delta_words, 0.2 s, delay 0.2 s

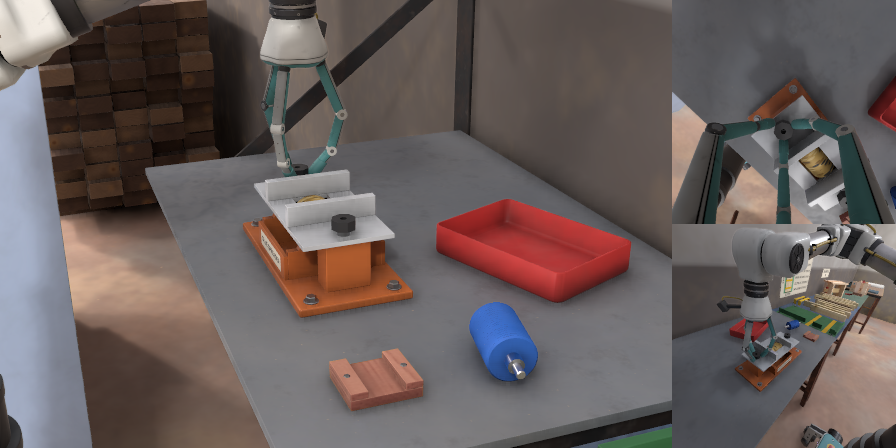R -58 402 1165, 0 100 0, 63 0 -77, 27, tips 0 -22 199, 16 10 199, -16 9 200. Camera 1297, -1 38 92, 100 2 0

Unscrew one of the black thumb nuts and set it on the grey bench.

R right 0 ccw 54 close 19t500516495i481489493m521489491
